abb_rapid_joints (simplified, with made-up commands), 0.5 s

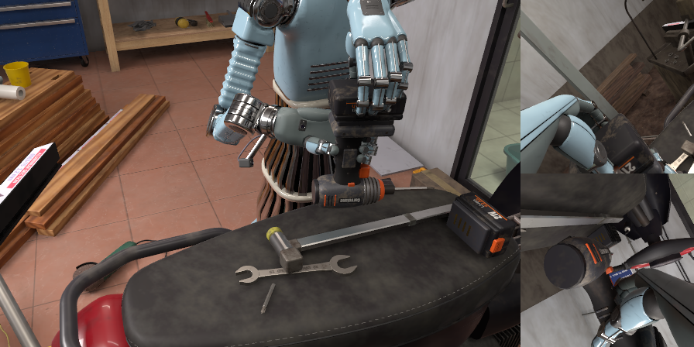R joints 8 20 20 124 80 -48 -156, 559 -223 195, 92 -19 34, 27 94 -22, 34, tips 17 65 128, 24 116 127, 7 116 127, -11 118 122, -27 115 106. L joints 122 26 -78 91 66 -74 79, 550 -202 292, 1 0 -100, -95 32 -1, 79, tips 16 -39 128, 25 -134 128, 6 -134 128, -11 -134 122, -27 -134 106. Torso joints 306. Camera 1140 -594 598, -78 29 -55, 35 94 0
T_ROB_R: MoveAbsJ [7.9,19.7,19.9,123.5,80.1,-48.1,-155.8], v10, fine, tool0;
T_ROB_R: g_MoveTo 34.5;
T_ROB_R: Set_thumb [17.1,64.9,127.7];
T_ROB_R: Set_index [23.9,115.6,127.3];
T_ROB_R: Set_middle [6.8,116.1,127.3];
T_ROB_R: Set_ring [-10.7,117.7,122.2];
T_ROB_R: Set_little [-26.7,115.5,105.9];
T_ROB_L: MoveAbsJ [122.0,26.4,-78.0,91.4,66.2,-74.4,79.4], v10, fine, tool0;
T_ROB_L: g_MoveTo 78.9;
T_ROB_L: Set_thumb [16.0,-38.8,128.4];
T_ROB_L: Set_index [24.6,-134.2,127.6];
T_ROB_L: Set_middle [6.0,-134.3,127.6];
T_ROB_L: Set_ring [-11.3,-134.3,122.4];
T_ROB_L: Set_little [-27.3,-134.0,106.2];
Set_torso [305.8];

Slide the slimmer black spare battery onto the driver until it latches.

T_ROB_R: MoveAbsJ [8.0,19.8,20.0,123.8,80.0,-48.0,-155.2], v10, fine, tool0;
T_ROB_R: g_MoveTo 19.0;
T_ROB_R: Set_thumb [16.6,75.3,125.8];
T_ROB_R: Set_index [23.4,104.7,125.4];
T_ROB_R: Set_middle [6.3,111.2,126.0];
T_ROB_R: Set_ring [-10.9,114.1,121.9];
T_ROB_R: Set_little [-27.1,113.7,106.2];
T_ROB_L: MoveAbsJ [120.7,26.1,-78.8,92.8,64.4,-74.2,81.1], v30, fine, tool0;
T_ROB_L: g_MoveTo 63.8;
T_ROB_L: Set_thumb [15.9,-50.3,129.3];
T_ROB_L: Set_index [23.8,-123.1,127.9];
T_ROB_L: Set_middle [6.1,-127.9,127.4];
T_ROB_L: Set_ring [-11.1,-131.3,122.3];
T_ROB_L: Set_little [-27.3,-133.5,106.3];
